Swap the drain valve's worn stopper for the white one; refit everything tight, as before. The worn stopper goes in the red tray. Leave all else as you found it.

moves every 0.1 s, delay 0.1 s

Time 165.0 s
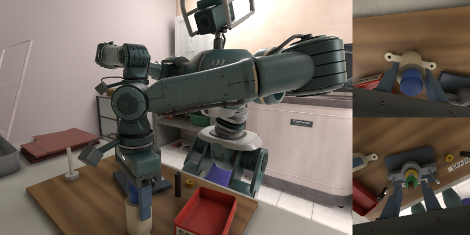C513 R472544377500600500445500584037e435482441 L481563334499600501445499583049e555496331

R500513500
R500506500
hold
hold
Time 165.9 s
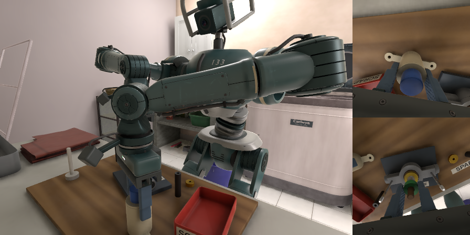C513 R472549378500600500445500584026e434485441 L481563334499600500445499583049e555496331

L501503500
L501501500500500499510
L501501500500500499509
hold
L500500500
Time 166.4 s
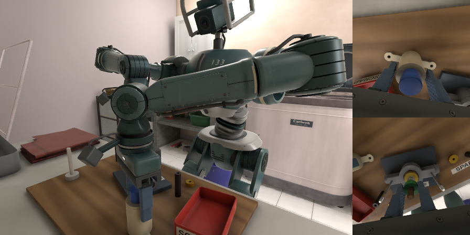C513 R472549378500600500445500584026e434485441 L481564334500600501445500584058e555496332

R500499500
R500493500
R500485500
R499475500
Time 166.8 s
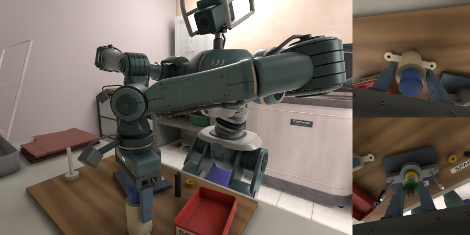C513 R472547377500600500445500584026e434485441 L481564334500600501445500584058e555496332

R498470500 L500498500
R491479504500498500500 L500491500
R481493509500497500500 L500482500500500500470
R471509514500495500500e486505520 L499470500
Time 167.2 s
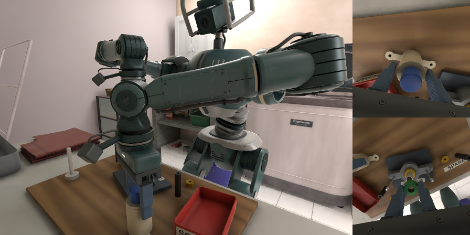C513 R468537379500600500443500582026e433480445 L481559334500600500445500584054e555494332

R466521516501494500500e484510523 L499462502
R465528516501494500500e485514522 L497464513
R466532516500494500500 L495471526
R467534515500494500500 L493476537
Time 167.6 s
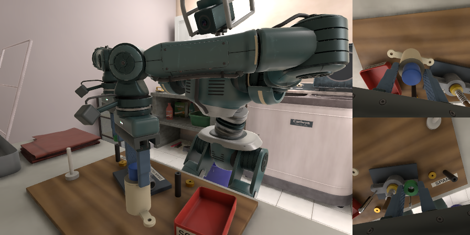C513 R454547386500600501437500577026e427484453 L480546338500600500445500584049e555488332

R469535514500493500500 L492480544
R472537513500493501500 L491483548
R475538512499494501500 L491485549
R481534509499495500500 L492488548e482487512
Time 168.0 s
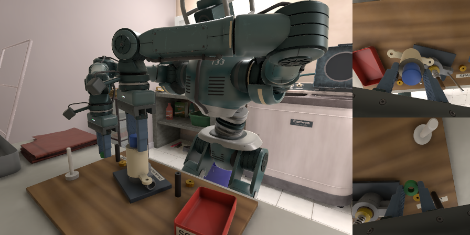C513 R441563392500600500429500571026e422493461 L476537357501600500445500584049e550483335

R488528505500496500500 L492491545
R494519503 L497497537
R498512501500498500500 L497501523
L499502511
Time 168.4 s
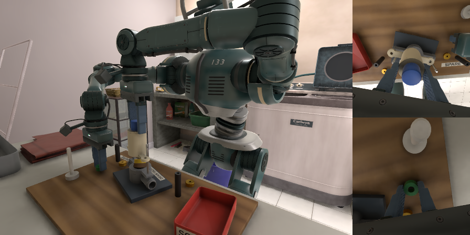C513 R436574394500600500425500566026e421500464 L473535375500600499444501583049e540478341

R501501500 L500501506
R501500500 L501501503502501500500
hold
hold
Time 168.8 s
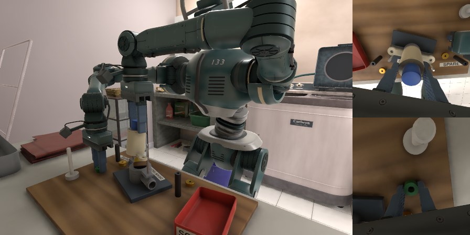C513 R437575394500600500425500566026e421500464 L473535376499600499444501583049e540478342

hold
hold
hold
hold
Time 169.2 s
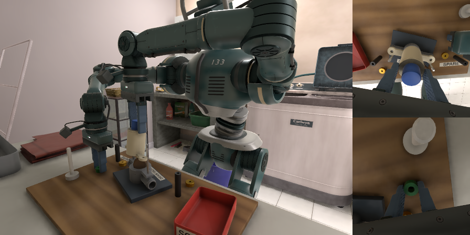C513 R437575394500600500425500566026e421500464 L473535376499600499444501583049e540478342

hold
R500500501 L497501499
R500501501500500500511 L493501495
L491501486
L492502478
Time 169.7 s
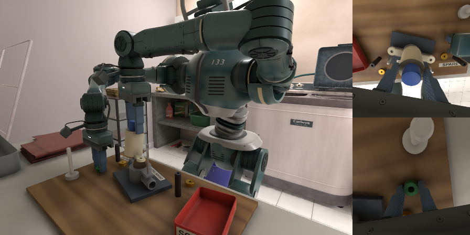C513 R437575395500600500425500566033e421500464 L471535374500600500445500584049e539479342

L498504473501500499500
L504506470501500498500
L508506469501500498500
R501498500 L509506469501500498500
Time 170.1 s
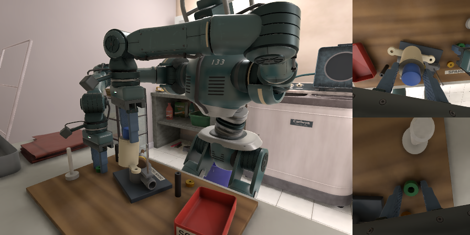C513 R437575394500600500425500566037e421500464 L471537362502600502445499584049e541482340

R501491500 L510506469501500497500
R500483500499500501500 L510507470
R499478499497496503500 L509510471501500498500
R499475499495492504484 L509514472501500498500e507507495
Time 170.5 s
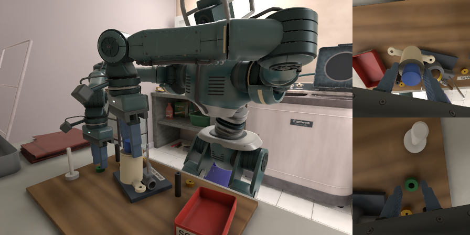C513 R437570394499600499424500566037e421498465 L475540349505600504445500584049e546485336

R501475499493490505500 L509519475501500498500e506507496
R504476499492489506500e499485512 L508522480501500498500
R509479499491488506500 L507524484501500498500
R514482500490487506500 L506523487501500498500
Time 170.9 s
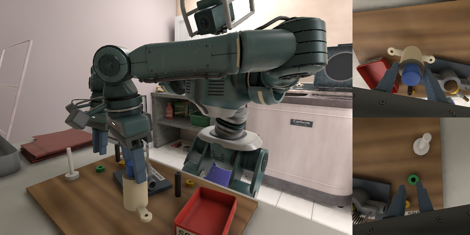C513 R439558394491598485414500551021e420491471 L479550338509599506445500584049e549490334

R518486501490487505500 L504519491
R521489501490488504500 L502513494
R523492502490488504500 L501506496
R524494502490487503500 L501501499
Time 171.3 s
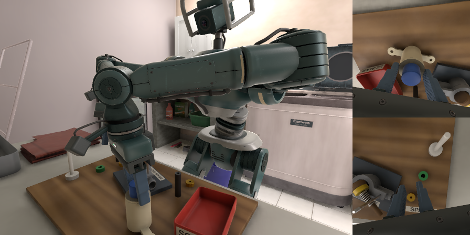C513 R448553394488594468406500533021e420490477 L480556334510599507445500584049e550493334

R525495501489487503500
R525495501489488502500
R525496501489488501500
R525498502489487501500
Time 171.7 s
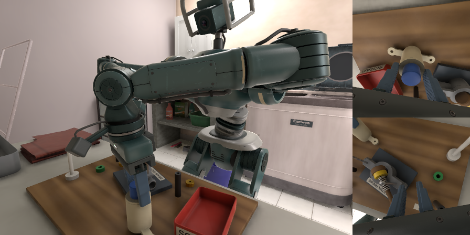C513 R459551394493586450401500514021e419492481 L481556335510599507445500584049e550493333

R525502501489487501500
R524507499489488500500 L500500500
R520510498490489500500
R515510499492491499500
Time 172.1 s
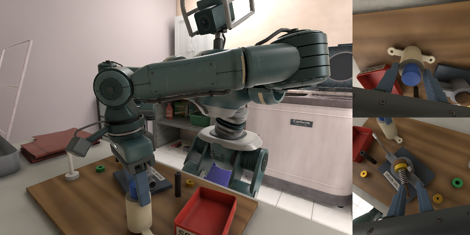C513 R468552394501578438400500498021e418496483 L481556334510599507445500584049e550493333

R508506499495495499500
hold
hold
R500500500
R500501500
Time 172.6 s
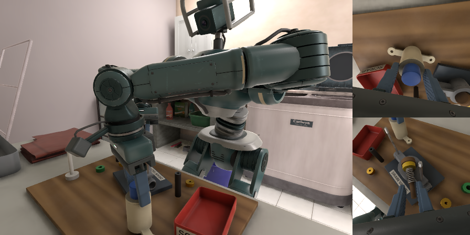C513 R471555394506574433400500491021e418501485 L481556334510599507445500584049e550493333

R501505501 L500501500
R501510501 L500503500
R500513500499500500500e500507500 L500504500
R500514500499501500500e500508499 L499504500500500500511
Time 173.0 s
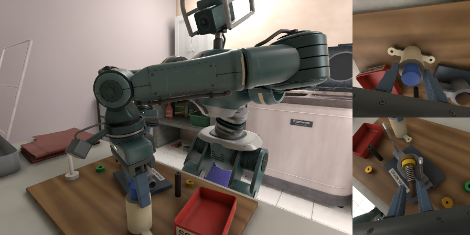C513 R471557394506574433400500491021e418502485 L481557335510599507445500584049e550494333

R500511500e500508499
R500509500e499506501 L500501500
R500504500499500500500e501504500
Re500501501
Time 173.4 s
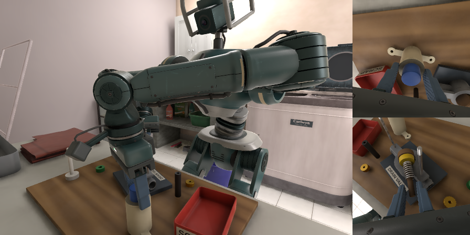C513 R471562394505573432400500492021e418505485 L480558334510599507445500584049e550494333

hold
R499500500500500500479
hold
hold
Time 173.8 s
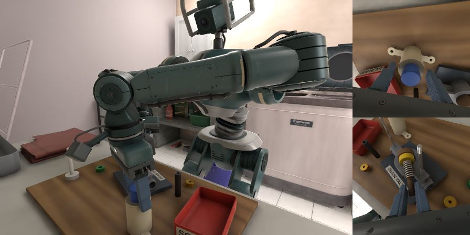C513 R471562394505573432400500492012e418506485 L481558334510599507445500584060e550494333

hold
L500499500
L500494500
L500487500
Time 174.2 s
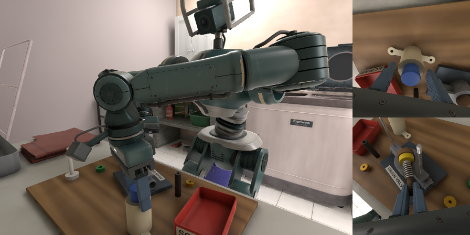C513 R471562394505573432400500492009e418506485 L481557335510599507445500584060e550494333

R500499499 L503478500
R500497499 L507472500
R500494500502500500500 L518474501498500503500
R500492501504500501500 L529479502497500505469
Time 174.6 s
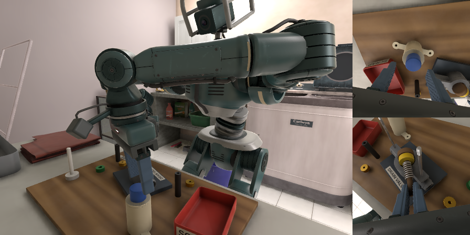C513 R471561394505573432400500492009e418505485 L483548335509599506445500584060e552490333

R501490500507500501500 L534484502497500505500
R501488500510501501500 L533488503497500505500
R502487500512505501500 L526492503498500503500
R506487500514509500500 L517494501499500502500
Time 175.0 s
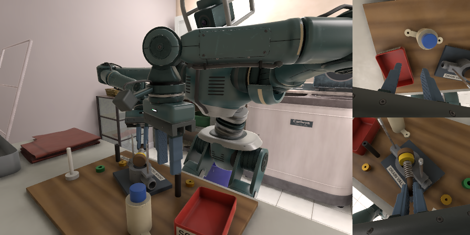C513 R471557394503581442400500494009e419498480 L497541336501600501445500584034e570486330

R507488499515512500500 L508497500
R507489498515512500500
R507491497515512499500
R507491496514512498500
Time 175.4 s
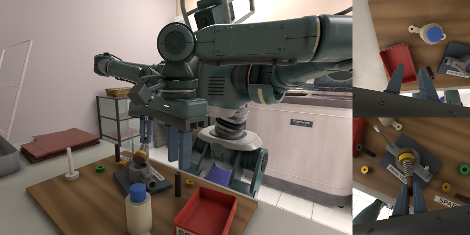C513 R475551393495594465401500514009e423488462 L500540336500600501445500584029e575486329

R506492496514512497500
R505492495514512496500
R505492494513512496500
R505492493513512496500
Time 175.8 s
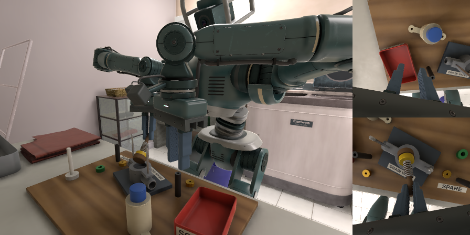C513 R477548392495599484404500530009e427485454 L500540336500600501445500584029e575486329

R504493493513512495500
R503493493513512494500
R502493492513512493500
R501494492512512493500
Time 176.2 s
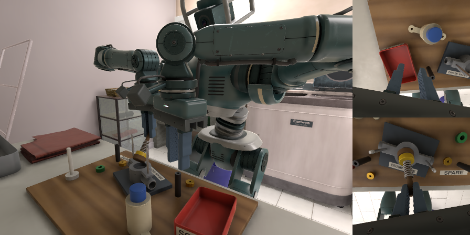C513 R479544388505600508413500549009e432484444 L500540336500600501445500584029e575486329

R500494492512512492500
R499494492512512492500
R499495491511512491500
R498496491510513491500e505505492
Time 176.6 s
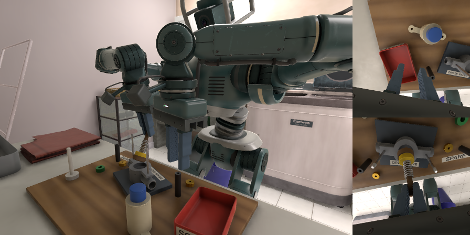C513 R479541384520595524424500565009e435488438 L500540336500600501445500584029e575486329

R497496492510512490500
R496496493510512490500
R496497493510512489500
R495497493509512489500
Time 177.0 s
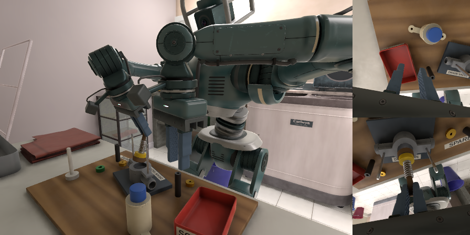C513 R477540382538587532435500576009e437490436 L500540336500600501445500584029e575486329

R494497494508512488500
R493498494508512488500
R494499495506510490500
R496499497504507493500
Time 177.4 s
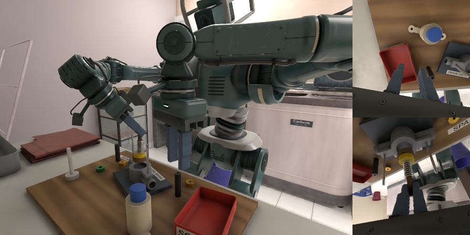C513 R474539379559574533451500587009e437496435 L500540336500600501445500584029e575486329

R497499499502504496500
hold
hold
hold
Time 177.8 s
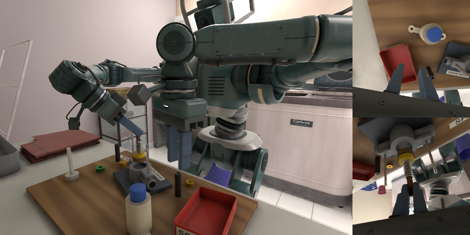C513 R474539378564570532455500589009e437499435 L500540336500600501445499584029e575486329

R501505499
R502509499
R501512499
R500512500
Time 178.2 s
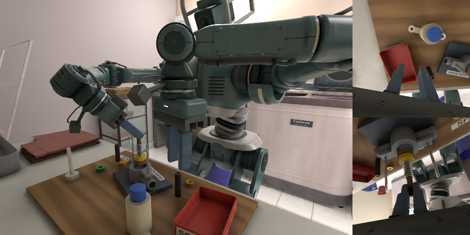C513 R474542378564570532455500589009e437500435 L500540336500600501445499584029e575486329

R500510500
R500508500
R500505500
hold
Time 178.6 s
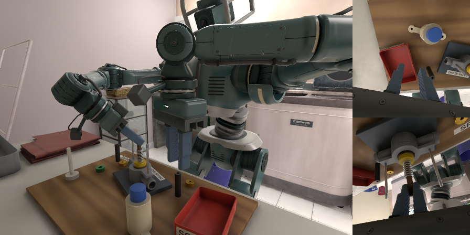C513 R474546378564570532455500589009e437502435 L500540336500600501445500584029e575486329

hold
R500500500500500500513
R500499500 L500500500499500500500
R500492500
R500483500500500501500
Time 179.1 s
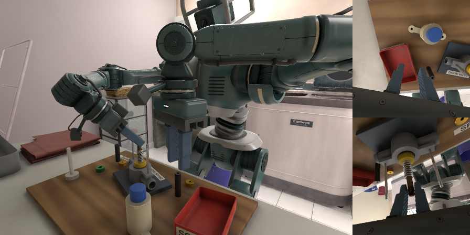C513 R474545378564570532455500589019e437502435 L500540336500600500445500584029e575486329

R497477503498499504500
R492475507496499507500e493476509
R484482514495499511500 Le499496501
R479490520493498513521 L499500501
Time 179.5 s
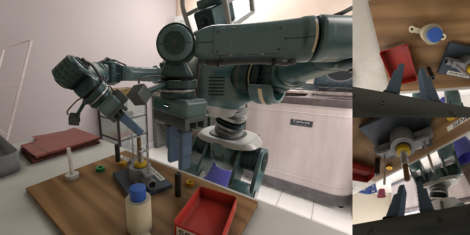C513 R471535380558576530454500589022e434493439 L500540336500600500445500584029e575485329

R476495522492497514500 L496499507
R475497522492497515500 L491498514
R475498522492498514500 L484495524
R475499523492498514500 L478493532
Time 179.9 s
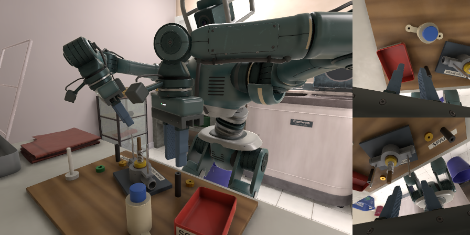C513 R461533390538590521451500587043e427486453 L497539340500600500445500584029e570484330

R474501523492498514500 L474492538
R475501522492498514500 L473492539
R475502521492498514500 L473493539e465491512
R476503521492498514500 L474494539501500501500e466491514
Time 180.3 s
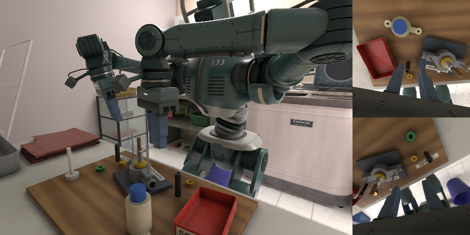C513 R450534400517598510448500585043e422483469 L486536357501600499445501584029e555480334

R480505518493498512500 L475495539e467493515
R485506512494498509500 L476497535e468495516
R492504506497499505500 L482500526
L488503517
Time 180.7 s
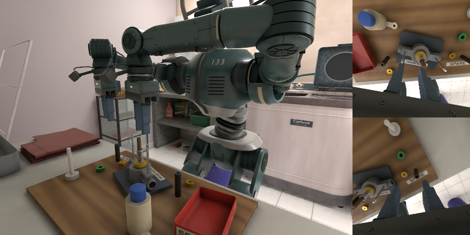C513 R442535407501600500446500584043e421483478 L476534372500600500445500584029e544478339

L495503508
R500500500
L500500500
hold
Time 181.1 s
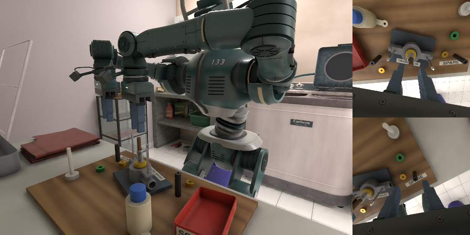C513 R442536407500600500446500584043e421483478 L473535376500600500445500584029e540478342

L500501500
L501507500
L502515500500499500500
L502525500
L501533500
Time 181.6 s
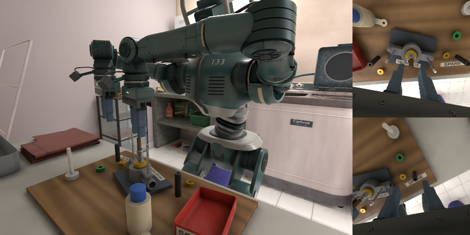C513 R442536407500600500446500584043e421483478 L474540376500600500444500583029e540480341

L500531500
L500525500
L500517501
L500511500
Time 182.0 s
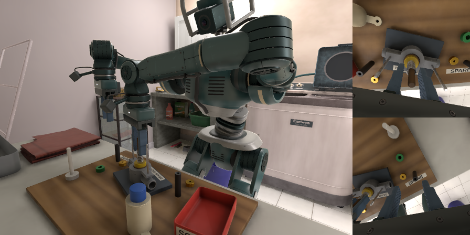C513 R442536407500600500446500584043e421483478 L474552376500600500444500583029e539486340

L500505500
hold
hold
L500500500500500500471
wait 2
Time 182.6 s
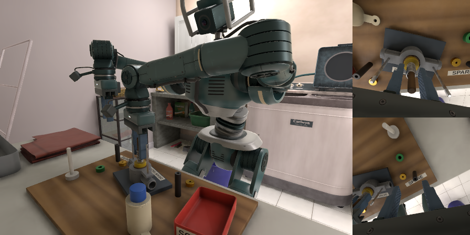C513 R442536407500600500446500584043e421483478 L474554376500600500444500583029e539488340

hold
hold
hold
hold
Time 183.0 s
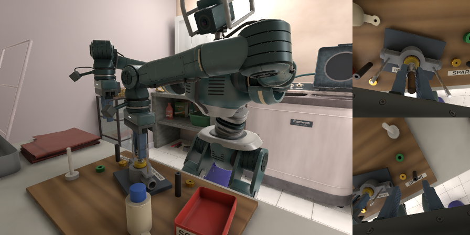C513 R442536407500600500446500584043e421483478 L474554376500600500444500583017e539488340

hold
L500498500
L500491500
L500482500
L500469500
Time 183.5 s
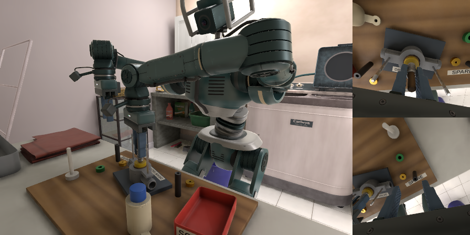C513 R442536407500600500446500584043e421483478 L474553376500600500444500583017e539487340

L500458498e504477504
L499458495
L498467490
L496481475
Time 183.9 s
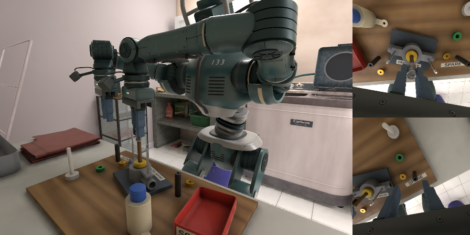C513 R442536407500600500446500584043e421483478 L474536376500600500444500583017e541479341

R501500499 L494493459
R507500493 L494505451
R514499486 L493513450
R524498477e507491471 L494520452
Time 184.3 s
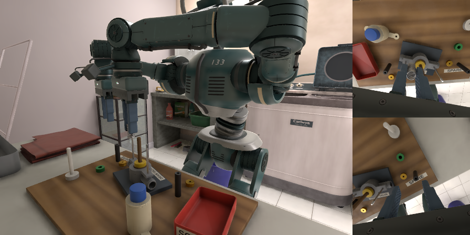C513 R444536405500600500446500584043e421482474 L471533357500600501444499583017e544481338

R532497470 L494527455
R536497466 L495534460499500500500
R537498464 L495539465
R537499465 L496544473
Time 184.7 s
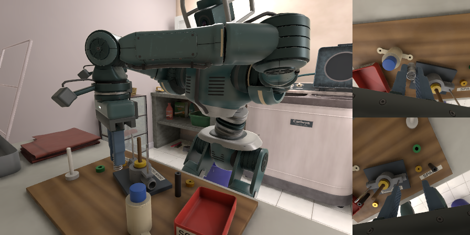C513 R456535393500600500446500584043e425479461 L469543340500600501444499583017e544488337

R535501467 L497547480500501500500e493521501
R526504475 L498543488
R517505485 L499536494
R508503493 L500525498
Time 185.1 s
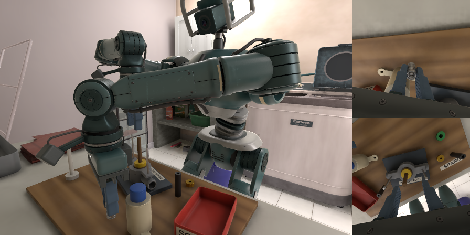C513 R470535379500600501446499584043e434479444 L467563330500600501445500584017e541497337

L500514499
L500506500
hold
hold
